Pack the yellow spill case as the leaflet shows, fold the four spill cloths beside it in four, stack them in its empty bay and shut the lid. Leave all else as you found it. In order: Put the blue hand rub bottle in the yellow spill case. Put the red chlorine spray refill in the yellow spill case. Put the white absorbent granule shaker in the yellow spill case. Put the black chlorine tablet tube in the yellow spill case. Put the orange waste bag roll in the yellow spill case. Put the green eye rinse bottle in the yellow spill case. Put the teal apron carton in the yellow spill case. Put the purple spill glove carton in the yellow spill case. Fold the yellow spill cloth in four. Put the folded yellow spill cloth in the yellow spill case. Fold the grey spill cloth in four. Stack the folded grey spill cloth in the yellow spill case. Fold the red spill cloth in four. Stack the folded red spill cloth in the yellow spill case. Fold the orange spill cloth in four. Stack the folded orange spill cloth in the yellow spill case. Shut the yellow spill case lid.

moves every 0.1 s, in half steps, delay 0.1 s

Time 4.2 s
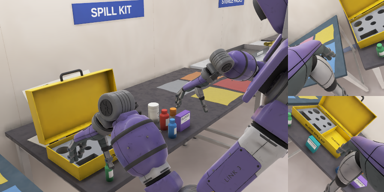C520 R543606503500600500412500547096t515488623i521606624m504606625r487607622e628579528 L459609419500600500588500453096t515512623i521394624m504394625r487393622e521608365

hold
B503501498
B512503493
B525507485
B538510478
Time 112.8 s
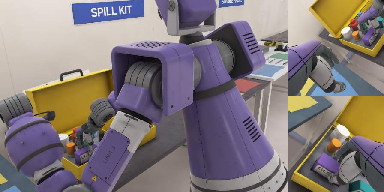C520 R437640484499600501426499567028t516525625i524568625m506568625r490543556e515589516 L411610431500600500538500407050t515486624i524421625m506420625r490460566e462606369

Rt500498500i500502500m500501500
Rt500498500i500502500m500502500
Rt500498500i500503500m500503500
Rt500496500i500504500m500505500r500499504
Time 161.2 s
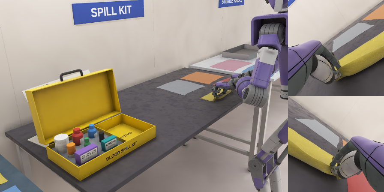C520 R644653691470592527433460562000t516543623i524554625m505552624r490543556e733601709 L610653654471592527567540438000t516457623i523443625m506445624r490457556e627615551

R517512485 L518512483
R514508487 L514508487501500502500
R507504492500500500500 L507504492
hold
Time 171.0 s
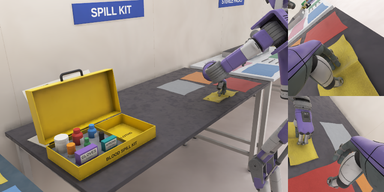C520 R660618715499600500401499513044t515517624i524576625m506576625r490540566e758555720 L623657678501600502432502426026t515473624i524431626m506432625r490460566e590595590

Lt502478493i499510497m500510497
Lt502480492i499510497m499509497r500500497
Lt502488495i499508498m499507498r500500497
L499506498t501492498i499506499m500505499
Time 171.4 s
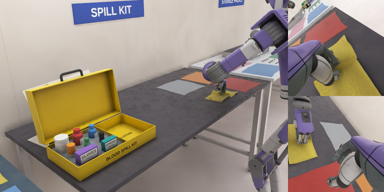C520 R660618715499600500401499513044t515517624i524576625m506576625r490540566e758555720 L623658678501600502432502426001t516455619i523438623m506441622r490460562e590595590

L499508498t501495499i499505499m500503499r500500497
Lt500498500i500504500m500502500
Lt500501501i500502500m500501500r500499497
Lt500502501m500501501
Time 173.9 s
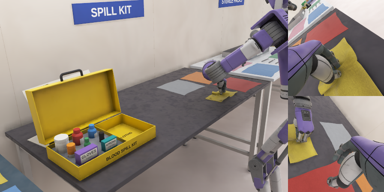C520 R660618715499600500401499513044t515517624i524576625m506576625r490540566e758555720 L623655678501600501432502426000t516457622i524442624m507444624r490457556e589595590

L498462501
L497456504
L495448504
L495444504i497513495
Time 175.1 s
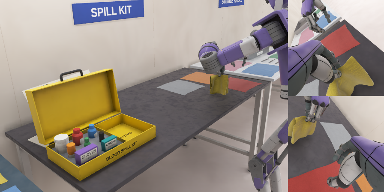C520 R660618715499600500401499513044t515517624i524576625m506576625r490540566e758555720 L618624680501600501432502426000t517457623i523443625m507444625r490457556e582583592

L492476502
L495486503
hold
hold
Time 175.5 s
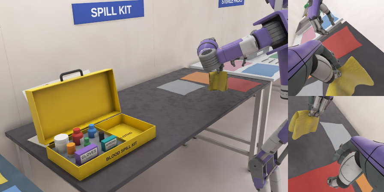C520 R660618715499600500401499513044t515517624i524576625m506576625r490540566e758555720 L617619680501600501432502426000t517457623i523443625m507444625r490457556e581579593

hold
hold
hold
hold
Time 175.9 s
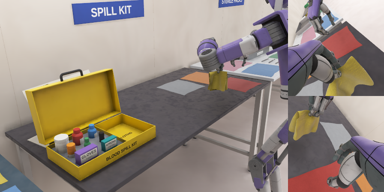C520 R660618715499600500401499513044t515517624i524576625m506576625r490540566e758555720 L617619680501600501432502426000t517457623i523443625m507444625r490457556e581579593

hold
hold
hold
hold
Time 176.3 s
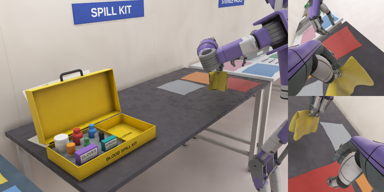C520 R660618715499600500401499513044t515517624i524576625m506576625r490540566e758555720 L617619680501600501432502426000t517457623i523443625m507444625r490457556e581579593

hold
hold
hold
hold
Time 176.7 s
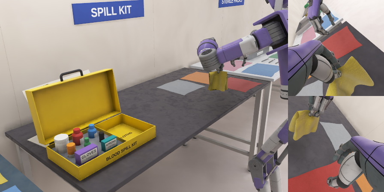C520 R660618715499600500401499513044t515517624i524576625m506576625r490540566e758555720 L617619680501600501432502426000t517457623i523443625m507444625r490457556e581579593

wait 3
L496500491500496500500
L488500479500490500500
R500500500 L477498466500482500500
L471498456500476500500
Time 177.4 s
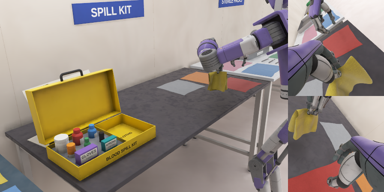C520 R660618715499600500401499513044t515517624i524576625m506576625r490540566e758555720 L615619678501600501436502423000t517457623i523443625m507444625r490457556e580579590

L466500452500474500500m498513493
L464500451500472500500
L463500449498472501500
L464498448498472501500
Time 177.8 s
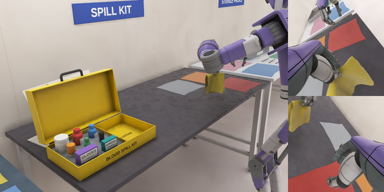C520 R660618715499600500401499513044t515517624i524576625m506576625r490540566e758555720 L608619667501600501452502412000t516457623i523443625m506445624r490457556e580577576

L464498448498472501500
L464500448500472500500
L465500450499472498500
L465500450500472500500
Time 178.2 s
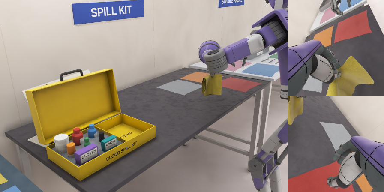C520 R660618715499600500401499513044t515517624i524576625m506576625r490540566e758555720 L600619657500600501471501404000t516457623i523443625m505445624r490457556e581574562

L465500450498472501500
L465498450498472501500
L464498448500472500500
L466500447500472500500
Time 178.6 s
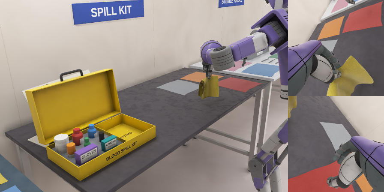C520 R660618715499600500401499513044t515517624i524576625m506576625r490540566e758555720 L593618646500600501492501400000t516456623i523443625m505445624r490457556e584568549

L468500446498472501500
L470500446498472501500
L470500446500472500500
L471500443500470500500
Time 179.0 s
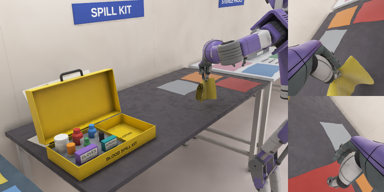C520 R660618715499600500401499513044t515517624i524576625m506576625r490540566e758555720 L586618634500600500512500401000t516456623i523443625m505445624r490457556e589560538

L473502442500472500500
L474502441500472500500
L479502441499472498500
L478500440499472498500
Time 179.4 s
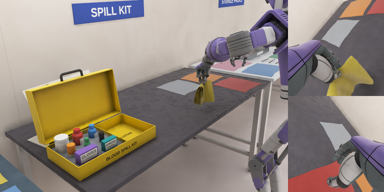C520 R660618715499600500401499513044t515517624i524576625m506576625r490540566e758555720 L580619622500600501533501405000t516456623i523443625m505445624r490457556e595549529

L478500440500472500500
L477502438498472501500e535462475
L478502440498470501500
L476502440500470500500
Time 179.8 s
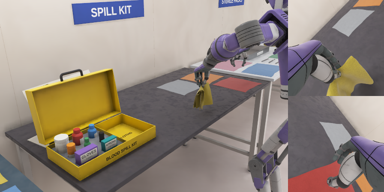C520 R660618715499600500401499513044t515517624i524576625m506576625r490540566e758555720 L576619609500600500551500414000t515456622i523443625m505445624r490457556e602539523

L479502441500472500500
L478502444500474500500
L481500451500478500500
L485500459498482501500
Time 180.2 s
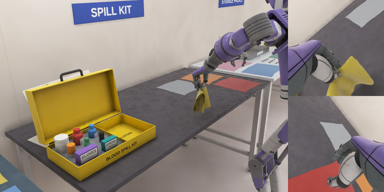C520 R660618715499600500401499513044t515517624i524576625m506576625r490540566e758555720 L571619597500600500568500426000t515456622i523443625m505445624r490457556e609533519

L492500473498488501500
L494502483500492500500
L497500493500496500500
L498500496
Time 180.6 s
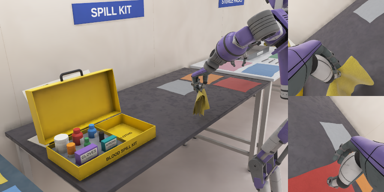C520 R660618715499600500401499513044t515517624i524576625m506576625r490540566e758555720 L569619592500600500573500432000t515456622i523443625m505445624r490457556e612530518

hold
hold
hold
hold
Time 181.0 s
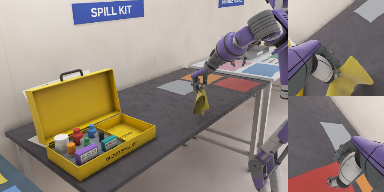C520 R660618715499600500401499513044t515517624i524576625m506576625r490540566e758555720 L569619592500600500573500432000t515456622i523443625m505445624r490457556e612530518

hold
B500501500
B500504500
B500508500
B500512500
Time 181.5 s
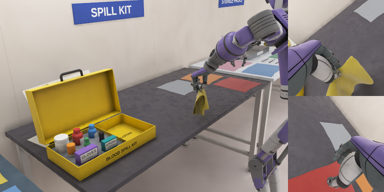C520 R660618714499600500401499513044t515517624i524576625m506576625r490540566e757555720 L569619591500600500573500432000t515456622i523443625m505445624r490457556e612530517

B500515500
B500518500
B500521500
B500524500
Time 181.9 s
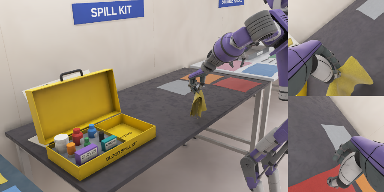C520 R655618709499600500401499513044t515517624i524576625m506576625r490540566e753555716 L564619586500600500573500432000t515456622i523443625m505445624r490457556e608530513

B500527500
B500530500
B500533500
B500534500
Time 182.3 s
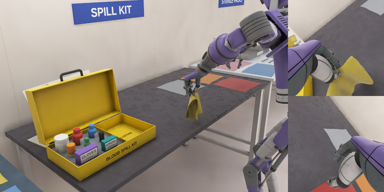C520 R647618701499600500401499513044t515517624i524576625m506576625r490540566e746555707 L556619578500600500573500432000t515456622i523443625m505445624r490457556e600530505

B500535500
B500536500
B500539500
B500540500
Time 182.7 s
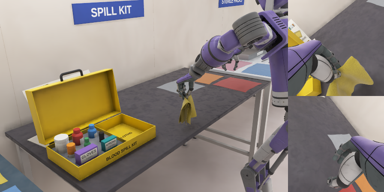C520 R637618690499600500401499513044t515517624i524576625m506576625r490540566e736555697 L546619567500600500573500432000t515456622i523443625m505445624r490457556e590530494

B500541500
B500540500
B500540500
B500540500
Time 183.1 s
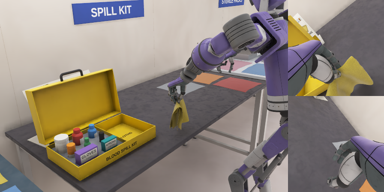C520 R625618677499600500401499513044t515517624i524576625m506576625r490540566e724555684 L534619554500600500573500432000t515456622i523443625m505445624r490457556e579530481

B500540500
B500538500
B500537500
B500536500
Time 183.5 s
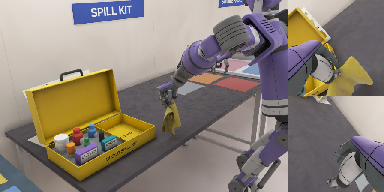C520 R614618665499600500401499513044t515517624i524576625m506576625r490540566e713555672 L523619542500600500573500432000t515456622i523443625m505445624r490457556e568530469

B500534500
B500533500
B500530500
B500528500
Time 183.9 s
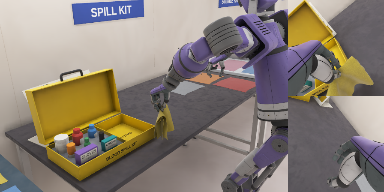C520 R604618654499600500401499513044t515517624i524576625m506576625r490540566e703555661 L513619531500600500573500432000t515456622i523443625m505445624r490457556e558530458

B500524500
B500522500
B500519500
B500516500
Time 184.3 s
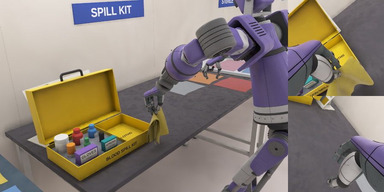C520 R598618647499600500401499513044t515517624i524576625m506576625r490540566e696555653 L507619524500600500573500432000t515456622i523443625m505445624r490457556e550530450

B500512500
B500509500
B500506500
hold
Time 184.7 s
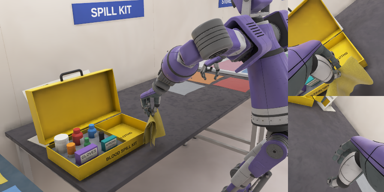C520 R594618643499600500401499513044t515517624i524576625m506576625r490540566e692555649 L503619520500600500573500432000t515456622i523443625m505445624r490457556e547530446

hold
hold
hold
hold
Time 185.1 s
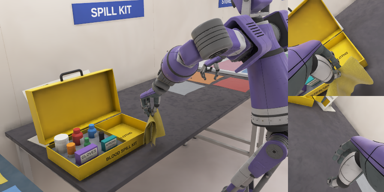C520 R594618643499600500401499513044t515517624i524576625m506576625r490540566e692555649 L503619520500600500573500432000t515456622i523443625m505445624r490457556e546530446

hold
hold
hold
hold
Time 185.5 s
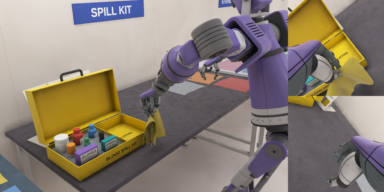C520 R594618643499600500401499513044t515517624i524576625m506576625r490540566e692555648 L503619520500600500573500432000t515456622i523443625m505445624r490457556e546530446

hold
hold
hold
hold
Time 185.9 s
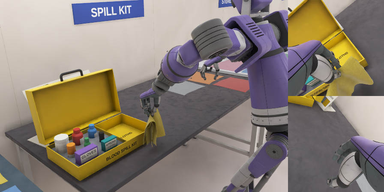C520 R594618643499600500401499513044t515517624i524576625m506576625r490540566e692555648 L503619520500600500573500432000t515456622i523443625m505445624r490457556e546530446

hold
hold
L490504507
L478508515499500498500
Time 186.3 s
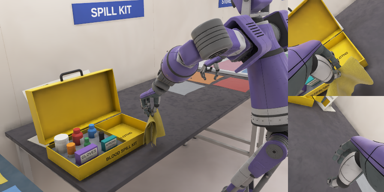C520 R594618643499600500401499513044t515517624i524576625m506576625r490540566e692555648 L503619520500600500573500432000t515456622i523443625m505445624r490457556e546530446

L469512523498500496500
L463514529496500497500
L461514530496500497500
L460514528
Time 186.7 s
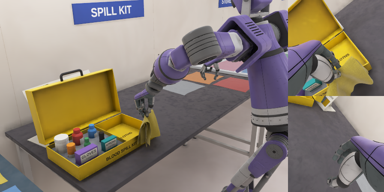C520 R594618643499600500401499513044t515517624i524576625m506576625r490540566e692555648 L496622525502600498573497432000t515456622i523443625m505445624r490457556e540535449

L462516527496500497500
L463520529496500495500
L464520528496498495500
L466520527496498495500
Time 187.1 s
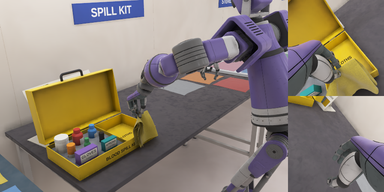C520 R594618643499600500401499513044t515517624i524576625m506576625r490540566e692555648 L488626531505600496573493432000t515456622i523443625m505445624r490457556e533544453

L467520529494500496500
L467522529493500494500
L469524528493500494500
L471526527494500492500
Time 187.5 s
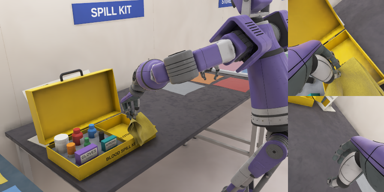C520 R594618643499600500401499513044t515517624i524576625m506576625r490540566e692555648 L482630537509599491573487433000t515456622i523443625m505445624r490457556e527553460

L471524527495500494500
L469524528493500494500
L471526527492500493500
L473528526492500493500
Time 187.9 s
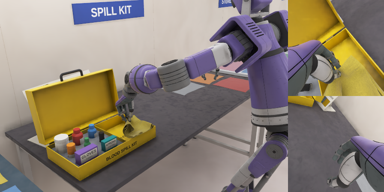C520 R594618643499600500401499513044t515517624i524576625m506576625r490540566e692555648 L476636542515598486572480434000t515456622i523443625m505445624r490457556e522562468

L475528523493500494500
L479526521496500495500
L480526518495500494500
L480526518493500494500
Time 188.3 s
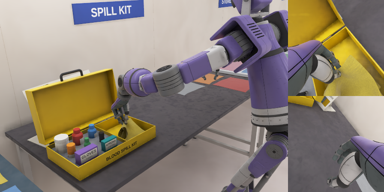C520 R594618643499600500401499513044t515517624i524576625m506576625r490540566e692555648 L471641547520596482571473434000t515456622i523443625m505445624r490457556e518569478

L480528518493500494500
L480528518494500496500e488514545
L482528517496500495500
L480526518496500495500
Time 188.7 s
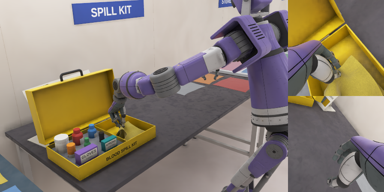C520 R594618643499600500401499513044t515517624i524576625m506576625r490540566e692555648 L467647550524594478569467436000t515456622i523443625m505445624r490457556e516574487

L483526515496500495500
L483522515496500495500
L487516510
L491512509
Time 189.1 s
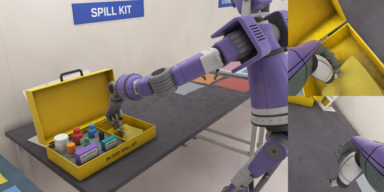C520 R594618643499600500401499513044t515517624i524576625m506576625r490540566e692555648 L463652554528593475568463437000t515456622i523443625m505445624r490457556e514577497

L495506504
hold
L498500501
hold
L500500500
Lt503477489m500512494
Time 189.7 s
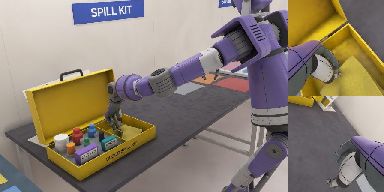C520 R594618643499600500401499513044t515517624i524576625m506576625r490540566e692555648 L462653555527593475568463437000t515456622i523443625m505445624r490457556e514578500

L498498501t502485493i498509497m500508496r500501502
L497498504t500498499i500503499m500501499r500502506
L495496504t499513502i500494501m501492501r500502506
L495496504t499510502i500498501m501496501r500501506
L495496504t500514502i500492501m501491501r500501505
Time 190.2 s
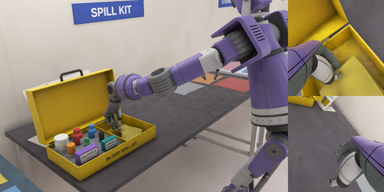C520 R594618643499600500401499513044t515517624i524576625m506576625r490540566e692555648 L462653555527593475568463437007t515462624i523440625m506441625r490459562e514578500

L497496504t500509500i500493500m500493500
hold
hold
Lt500501500
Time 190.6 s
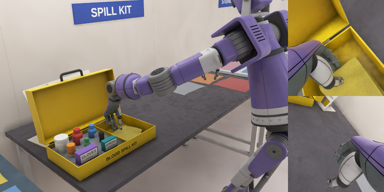C520 R594618643499600500401499513044t515517624i524576625m506576625r490540566e692555648 L461652556527593475568463437025t515473624i523433626m506433625r490460566e514577501

hold
L500498500
L500488500501500502500
L502476499503500505500
L504464498505500506500
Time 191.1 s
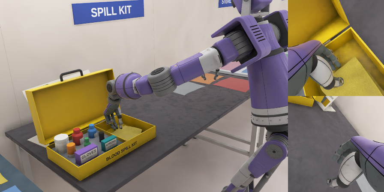C520 R594618643499600500401499513044t515517624i524576625m506576625r490540566e692555648 L461650556526593475568464437026t515474624i523433626m506433625r490460566e514577501

L506456495508502507500t500503500i500497500m500497500
L514448493509504509500t500508500i500492500m500491500
L523444492511506508500t500508500i500492500
L530440488511510510500
